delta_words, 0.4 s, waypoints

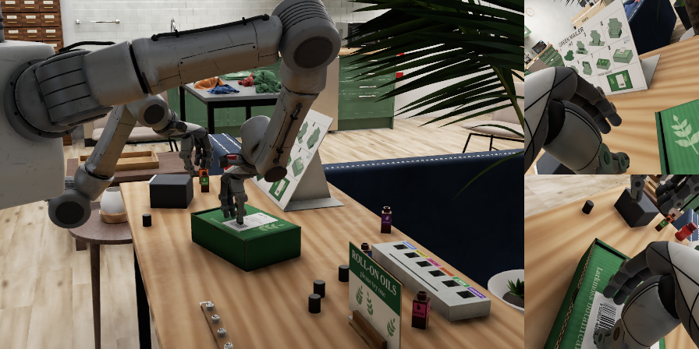R -68 472 1402, 0 100 0, -44 0 90, 39, tips 14 25 134, 24 80 136, 7 80 136, -12 79 132. L -160 384 1517, 13 97 20, -54 24 -81, 32, tips 15 -26 134, 25 -75 136, 7 -75 136, -12 -75 131. Base. Camera 571, 0 26 97, 100 1 0

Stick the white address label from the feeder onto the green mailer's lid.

R right 24 up 54 near 45 open 15t498492500i500507500m500505500r500508500 L left 2 up 1 near 1 tipaway 0 open 1t500500500i500500500 B500500500
